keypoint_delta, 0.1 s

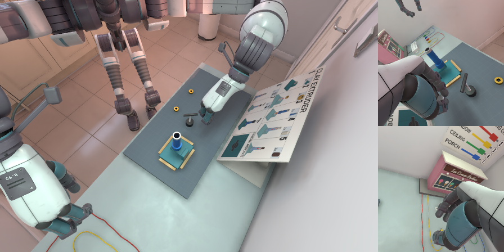R -216 430 42, 0 100 0, 48 0 -88, 32, tips 21 32 153, 34 84 155, 9 85 155. L 112 562 347, 0 100 -1, 65 1 76, 8, tips 21 -42 153, 34 -69 155, 9 -72 154. Camera 689, 5 88 47, 100 -6 0

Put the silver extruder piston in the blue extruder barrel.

R500500499498500505502499497t500500500i500500500m500499500 L480454482496500496505500508t501491498i499505499m500504498
